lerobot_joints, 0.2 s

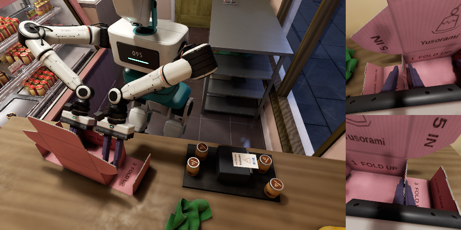R joints 112 27 -131 119 -141 61 113, 553 -122 37, 73 2 -68, 3 -100 0, 2. L joints 123 17 -127 110 -109 60 99, 548 91 85, 60 7 -79, 3 -100 -7, 34. Torso joints 286. Base. Camera 811 452 767, -63 -27 -73, -40 91 1
{"right_j1.pos": 112.4, "right_j2.pos": 27.3, "right_j3.pos": -130.8, "right_j4.pos": 119.2, "right_j5.pos": -140.9, "right_j6.pos": 61.1, "right_j7.pos": 112.6, "right_grip.pos": 2, "left_j1.pos": 123.1, "left_j2.pos": 17.2, "left_j3.pos": -127.2, "left_j4.pos": 110.5, "left_j5.pos": -108.9, "left_j6.pos": 60.1, "left_j7.pos": 99.0, "left_grip.pos": 27, "t1.pos": 285.7, "forward.pos": 0.0, "left.pos": 0.0, "turn_left.pos": 0.0}

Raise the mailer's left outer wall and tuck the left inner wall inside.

{"right_j1.pos": 112.1, "right_j2.pos": 27.0, "right_j3.pos": -130.9, "right_j4.pos": 119.1, "right_j5.pos": -141.3, "right_j6.pos": 61.4, "right_j7.pos": 112.9, "right_grip.pos": 0, "left_j1.pos": 127.9, "left_j2.pos": 25.7, "left_j3.pos": -123.8, "left_j4.pos": 115.5, "left_j5.pos": -101.7, "left_j6.pos": 59.8, "left_j7.pos": 94.2, "left_grip.pos": 58, "t1.pos": 285.6, "forward.pos": 0.1, "left.pos": 0.0, "turn_left.pos": 0.0}
